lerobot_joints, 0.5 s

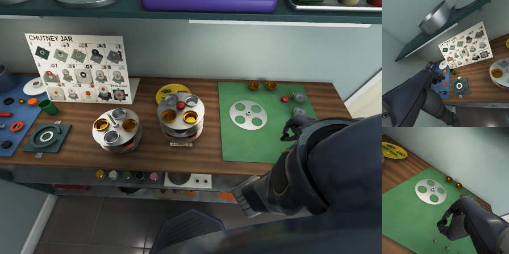R joints 42 11 42 114 30 -106 -45, 254 -479 107, 7 11 -99, 92 -40 2, 4, tips 15 33 124, 16 60 125, 7 44 66, -10 41 59, -21 41 53. L joints 69 88 -48 94 76 -97 19, 485 367 394, 0 0 -100, -100 0 0, 96, tips 15 12 123, 21 -106 124, 4 -106 125, -13 -107 122, -28 -104 102. Torso joints 648. Base. Head -22 57. Camera 97 -26 656, 50 -21 -84, -38 -92 0
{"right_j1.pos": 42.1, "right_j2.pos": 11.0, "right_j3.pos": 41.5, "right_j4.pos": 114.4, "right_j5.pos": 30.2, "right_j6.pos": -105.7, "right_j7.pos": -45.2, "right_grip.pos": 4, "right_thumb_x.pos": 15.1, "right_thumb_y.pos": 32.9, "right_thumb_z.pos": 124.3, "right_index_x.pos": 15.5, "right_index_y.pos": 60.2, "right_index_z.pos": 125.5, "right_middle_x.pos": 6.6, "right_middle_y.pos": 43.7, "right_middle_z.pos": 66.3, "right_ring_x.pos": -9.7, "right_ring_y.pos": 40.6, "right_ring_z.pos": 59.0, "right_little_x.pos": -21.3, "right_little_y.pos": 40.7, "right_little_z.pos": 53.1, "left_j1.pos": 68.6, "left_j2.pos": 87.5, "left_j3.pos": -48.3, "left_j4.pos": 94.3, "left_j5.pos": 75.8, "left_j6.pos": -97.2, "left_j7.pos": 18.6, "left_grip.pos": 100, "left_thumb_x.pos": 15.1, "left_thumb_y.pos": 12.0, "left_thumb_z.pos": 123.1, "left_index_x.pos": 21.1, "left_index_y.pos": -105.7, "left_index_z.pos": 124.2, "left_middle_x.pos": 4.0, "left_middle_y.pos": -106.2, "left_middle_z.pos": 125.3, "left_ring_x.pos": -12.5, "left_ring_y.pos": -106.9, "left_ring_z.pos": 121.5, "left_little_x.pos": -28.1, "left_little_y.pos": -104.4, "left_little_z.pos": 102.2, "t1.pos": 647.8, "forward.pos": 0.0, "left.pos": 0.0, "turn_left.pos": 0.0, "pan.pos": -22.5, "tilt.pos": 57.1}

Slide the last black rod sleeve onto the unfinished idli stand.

{"right_j1.pos": 29.5, "right_j2.pos": 10.2, "right_j3.pos": 32.6, "right_j4.pos": 122.1, "right_j5.pos": 32.1, "right_j6.pos": -105.4, "right_j7.pos": -33.8, "right_grip.pos": 1, "right_thumb_x.pos": 15.4, "right_thumb_y.pos": 40.2, "right_thumb_z.pos": 122.3, "right_index_x.pos": 16.5, "right_index_y.pos": 53.4, "right_index_z.pos": 123.4, "right_middle_x.pos": 6.6, "right_middle_y.pos": 44.7, "right_middle_z.pos": 64.3, "right_ring_x.pos": -10.6, "right_ring_y.pos": 42.4, "right_ring_z.pos": 57.2, "right_little_x.pos": -21.0, "right_little_y.pos": 41.0, "right_little_z.pos": 52.8, "left_j1.pos": 68.6, "left_j2.pos": 87.5, "left_j3.pos": -48.3, "left_j4.pos": 94.3, "left_j5.pos": 75.8, "left_j6.pos": -97.3, "left_j7.pos": 18.6, "left_grip.pos": 100, "left_thumb_x.pos": 15.1, "left_thumb_y.pos": 12.0, "left_thumb_z.pos": 123.1, "left_index_x.pos": 21.1, "left_index_y.pos": -105.7, "left_index_z.pos": 124.2, "left_middle_x.pos": 4.0, "left_middle_y.pos": -106.2, "left_middle_z.pos": 125.3, "left_ring_x.pos": -12.5, "left_ring_y.pos": -106.9, "left_ring_z.pos": 121.5, "left_little_x.pos": -28.1, "left_little_y.pos": -104.4, "left_little_z.pos": 102.2, "t1.pos": 647.8, "forward.pos": 0.0, "left.pos": 0.1, "turn_left.pos": 0.0, "pan.pos": -22.4, "tilt.pos": 57.0}
